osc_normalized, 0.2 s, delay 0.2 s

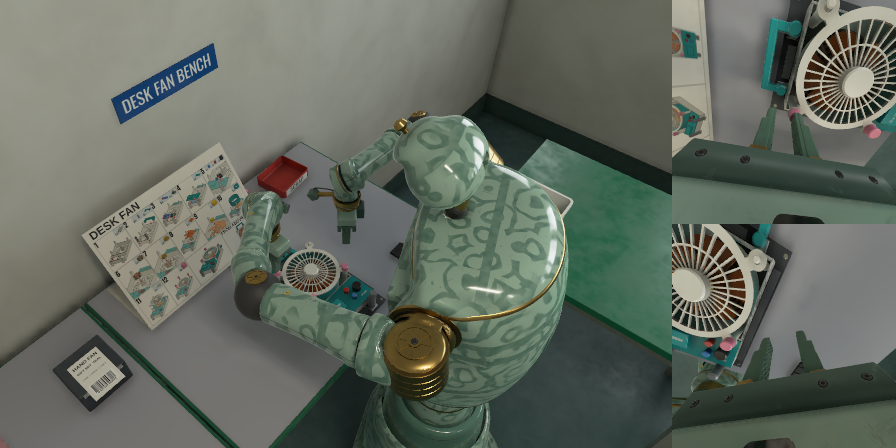R 336 -219 111, 0 -1 -100, 35 -94 1, 34. L 484 -66 100, -1 1 -100, -94 34 1, 23. Base. Camera 43 669 1231, 22 -61 -76, -94 -34 0

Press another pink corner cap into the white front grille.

[0.000, 0.000, 0.000, 0.000, 0.000, 0.000, 0.38, -0.049, 0.095, 0.109, -0.003, -0.003, 0.075, 0.58, 0.000, 0.000, 0.000]
